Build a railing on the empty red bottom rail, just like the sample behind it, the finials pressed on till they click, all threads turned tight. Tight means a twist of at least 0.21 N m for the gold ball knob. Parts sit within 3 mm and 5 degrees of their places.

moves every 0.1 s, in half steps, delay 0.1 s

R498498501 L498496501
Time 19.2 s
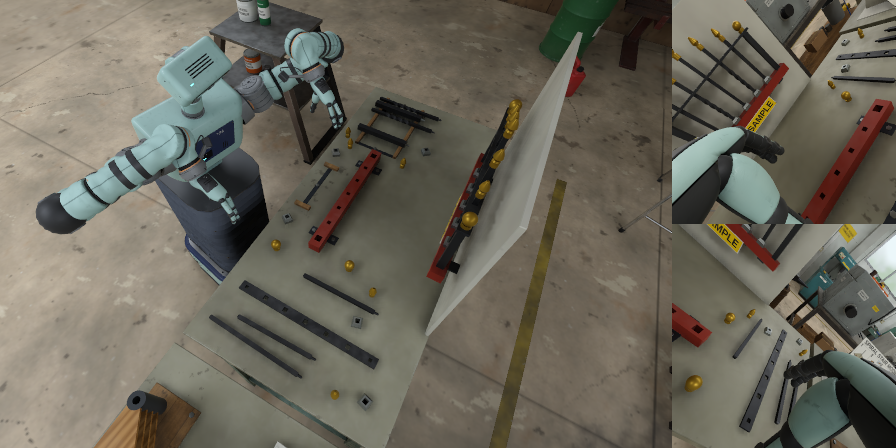C557 R432688383500600500576500435081t513490603i518589604m503590605e352664360 L497677460500600500424500565081t513510603i518411604m503410605e500668538

R497492502 L497490502
R495476503499500498500e498482504 L493478504499500498500e491476508
R493460504e493462508 L494462506e483454515
R492450507e491450512 L492448507e482442513
R494444506e495450512 L493442504e484444505
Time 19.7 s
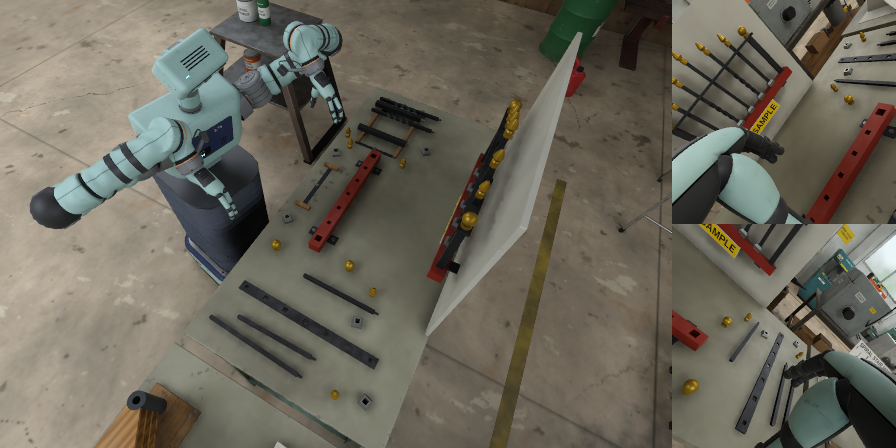C557 R432682383501600499576499435081t513490603i518589604m503590605e351659361 L496671460501600500424501565081t513510603i518411604m503410605e497662540

R498450501e497454511 L498450501e489452502
R501462497e496458509 L501460497e491458505
R502464496e495460507 L501464497e491458505
R500460500e496458509 L500460500e491456505
R498456504e496456509 L498458501e491456505
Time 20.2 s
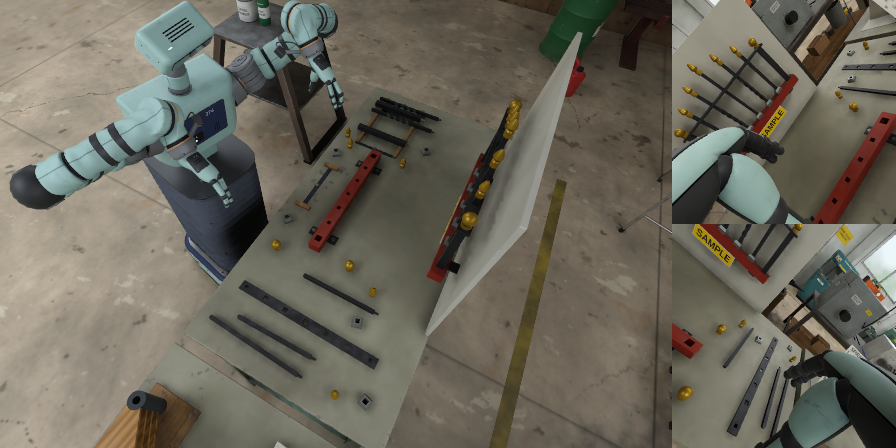C557 R432670383501600500576499435081t513490603i518589604m503590605e349646364 L496659460500600500424500565081t513510603i518411604m503410605e494648542

R497460502e498458508 L497460502e491456505
R499460498e498458508 L498460501e492456502
R501466497500500500500e498458508 L502464499e492458502
R502478499e499466505 L502478496e495464503
R502492499e501484502 L501492497e498482501
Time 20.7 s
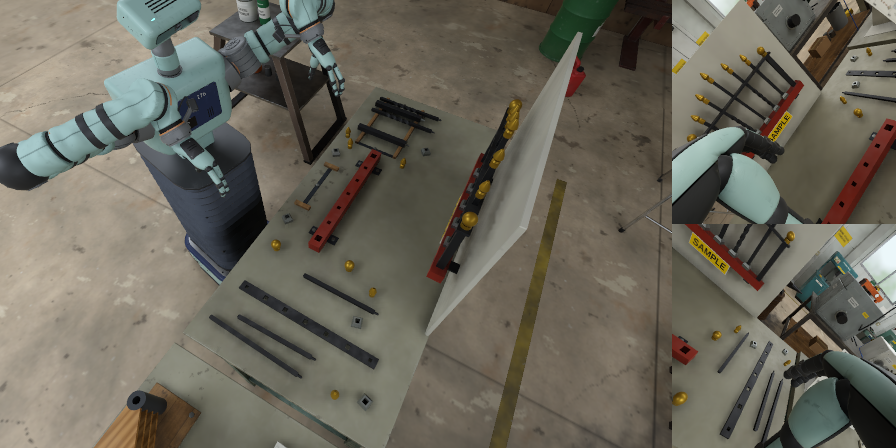C557 R432660383500600500576499435081t513490603i518589604m503590605e348634366 L496649460500600500424500565081t513510603i518411604m503410605e491636543

R500498500500500500500 L500498500500500500500
hold
L498494501500500500500
hold
E498500
